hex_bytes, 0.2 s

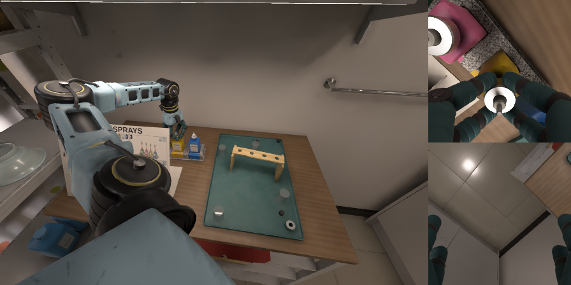R 505 253 40, 0 100 0, -58 0 82, 112, tips 19 -66 131, 19 66 131, -19 66 131, -19 -66 131. L -173 486 568, 0 100 -1, 73 1 68, 4, tips 19 10 130, 19 -11 131, -19 -9 130, -19 10 130. Base. Head 55 43. Camera 607, 0 68 73, 100 0 0

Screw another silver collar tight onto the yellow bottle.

8008008008008008000008008008008008008008008008008008008008008008008047FFAF1FFF800800800800800800800800800800800800800800800800800
